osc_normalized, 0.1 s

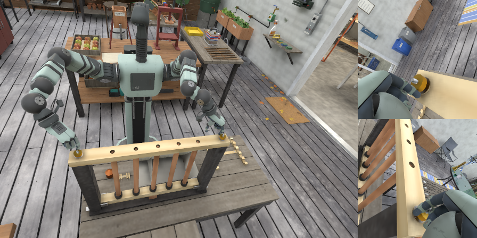R 582 -342 1161, 0 0 -100, 66 75 0, 35, tips 13 5 104, 15 69 106, 5 37 62, -8 34 55. L 592 277 1161, 0 0 -100, -42 -91 0, 35, tips 13 -5 105, 12 -69 106, 5 -36 62, -8 -34 55. Base. Camera 1132 -148 1814, -67 29 -68, 26 95 15

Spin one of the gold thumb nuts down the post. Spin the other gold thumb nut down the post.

[0.001, 0.012, 0.000, 0.000, 0.000, 0.000, 0.02, 0.000, 0.000, 0.000, -0.003, 0.006, -0.001, 0.000, 0.000, 0.000, 0.000, 0.000, 0.000, 0.000, 0.016, 0.000, 0.000, 0.000, 0.000, 0.02, 0.000, 0.000, 0.000, -0.001, -0.006, 0.000, 0.000, 0.000, 0.000, 0.000, 0.000, 0.000, 0.000, 0.000, 0.000]
